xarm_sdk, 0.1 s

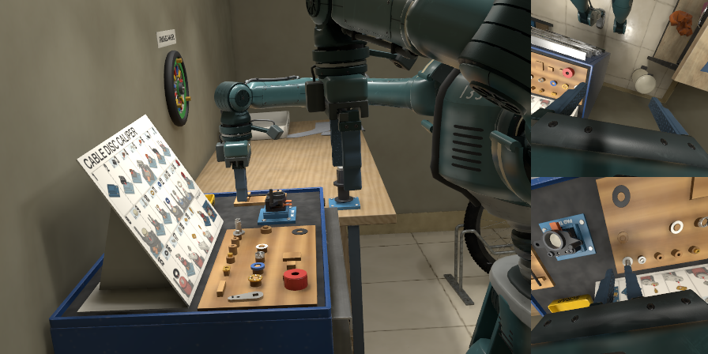R 489 -313 92, 0 0 -100, 4 100 0, 19. L 326 183 263, 0 0 -100, 0 100 0, 110. Base. Camera 419 953 466, 1 -97 -26, -100 1 -8
right.set_servo_cartesian([488.7, -313.0, 92.4, 180.0, -0.1, 177.8])
right.set_gripper_position(147)
left.set_servo_cartesian([325.9, 183.5, 263.2, 180.0, 0.1, -180.0])
left.set_gripper_position(850)
base.move(0.0, 0.0, 0.0)

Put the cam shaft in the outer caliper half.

right.set_servo_cartesian([501.1, -298.6, 73.4, 180.0, -0.1, 175.8])
left.set_servo_cartesian([325.9, 183.6, 263.4, 180.0, 0.1, -180.0])
